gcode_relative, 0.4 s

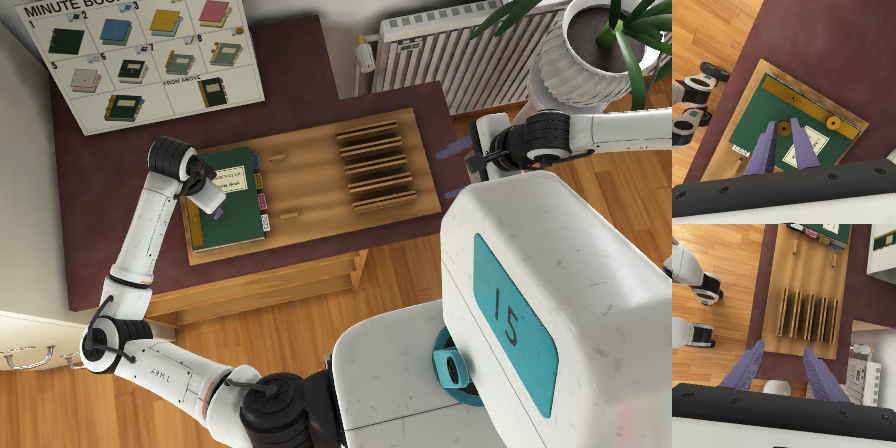R 392 -126 987, 20 30 -93, 98 0 21, 65. L 466 341 876, -1 -1 -100, 79 62 -1, 24. Base. Camera 97 161 1913, 26 -6 -96, -22 -98 0

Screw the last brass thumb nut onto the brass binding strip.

T2 G91 G1 X-4.5 Y39.1 Z-10.5 A0.4 B-0.3 C9.4 S0.2
